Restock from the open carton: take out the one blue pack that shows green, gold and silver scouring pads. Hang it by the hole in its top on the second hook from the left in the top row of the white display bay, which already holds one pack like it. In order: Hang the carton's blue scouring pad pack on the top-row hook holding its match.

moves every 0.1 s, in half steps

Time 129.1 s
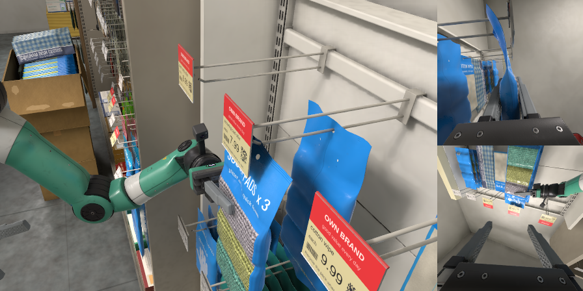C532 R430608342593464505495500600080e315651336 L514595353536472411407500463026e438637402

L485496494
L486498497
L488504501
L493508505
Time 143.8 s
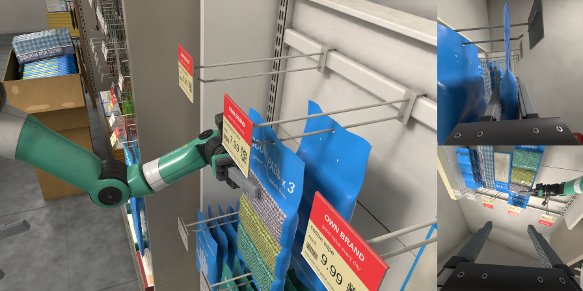C532 R430608342593464505495500600080e315651336 L525593361536472411407499463024e447628406

L534498514
L524498511
L515500506
hold
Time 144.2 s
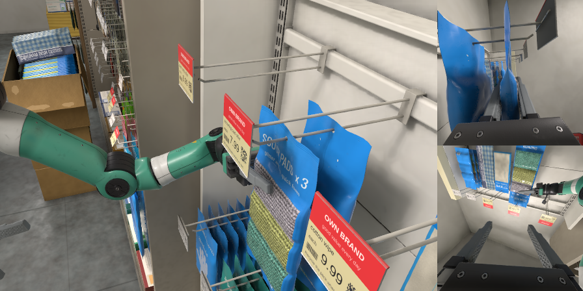C532 R430608343593464505495500600080e315651336 L530592363536472411407499463024e451624407

hold
hold
hold
hold
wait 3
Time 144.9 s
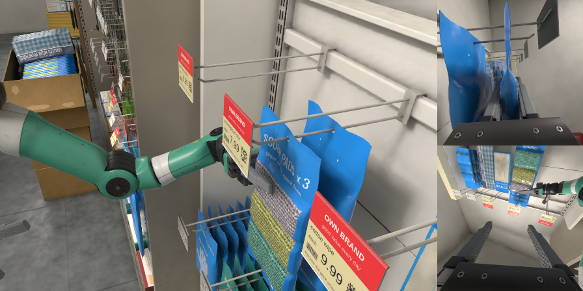C532 R430608342593464505495500600080e315651336 L530593363536472411407499463024e451624407

hold
hold
L500502500
L500506500500500500526
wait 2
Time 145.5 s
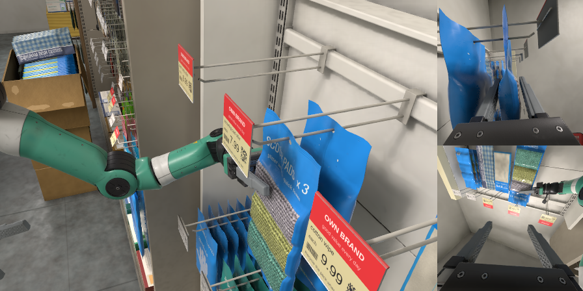C532 R430608342593464505495500600080e315651336 L530593363536472411407499463048e451624407

hold
hold
hold
hold
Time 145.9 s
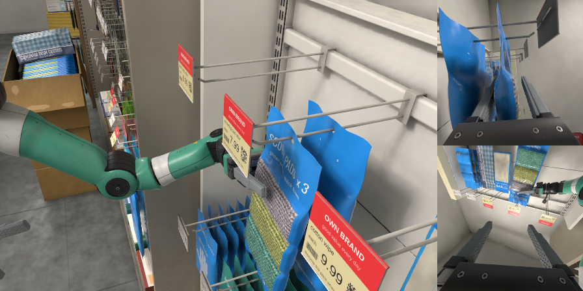C532 R430608342593464505495500600080e315651336 L530593363536472411407499463050e451624407

hold
hold
hold
hold
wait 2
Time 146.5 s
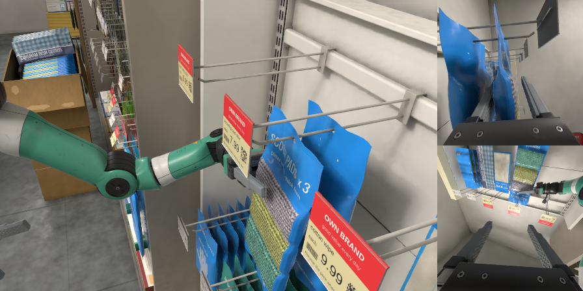C532 R430608342593464505495500600080e315651336 L530593363536472411407499463050e451624407

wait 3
L496504512
L491508525
L483514543
L477518556
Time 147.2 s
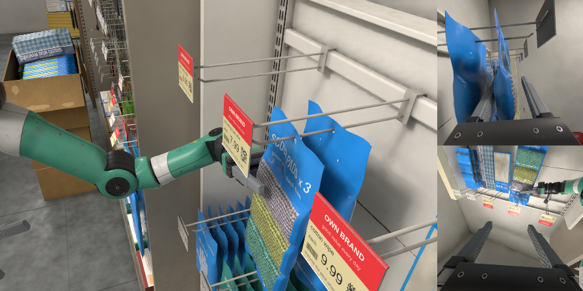C532 R430608343593464505495500600080e315651336 L529594366536472411407499463050e450625409

L470522572
L464526583
L450526584
L433526573
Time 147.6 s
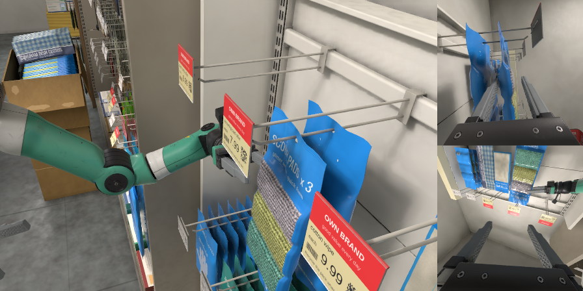C532 R430608343593464505495500600080e315651336 L524598378536473411407499463050e446627414

L411518538
L394512502
L384506474
L380502461
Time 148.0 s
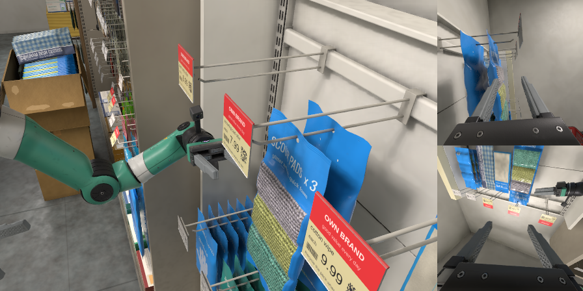C532 R430608343593464505495500600080e315651336 L509601381537473411407499462050e435636414

L381500459
L386498459
L397498463
L411498468
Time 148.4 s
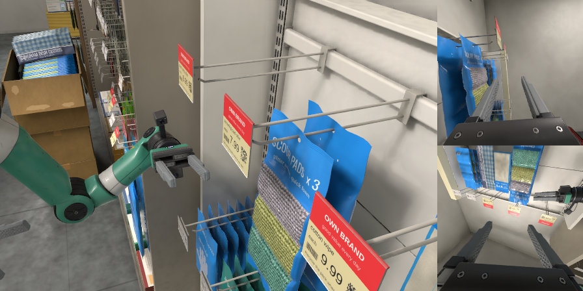C532 R430608342593464505495500600080e315651336 L491601375537473411407499462050e420645408

L427500475
L442500480
L462500486
hold
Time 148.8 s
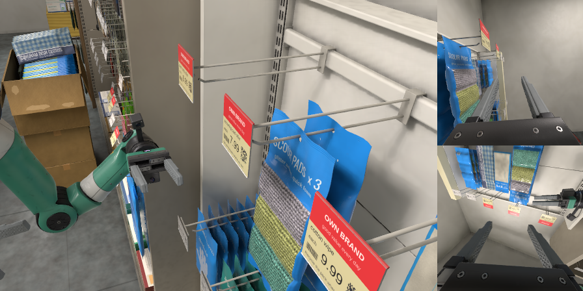C532 R430608342593464505495500600080e315651336 L481601372536473411407499462050e412648405

hold
hold
hold
hold
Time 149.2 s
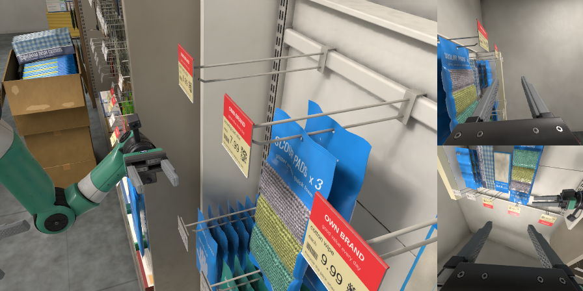C532 R430608342593464505495500600080e315651336 L480601371536472411407499463050e412649404

hold
hold
hold
hold
